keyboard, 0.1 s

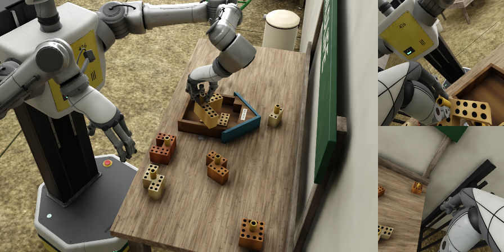R -190 683 655, 0 100 0, 82 0 -58, 104, tips 9 -10 133, 25 112 135, 7 113 135, -11 113 131. L 38 822 974, 0 100 0, 94 0 -35, 11, tips 16 -37 134, 25 -66 135, 6 -63 135, -11 -47 60. Camera 994, 0 70 72, 100 1 0

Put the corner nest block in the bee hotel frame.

L> a1 w13 e4 x11
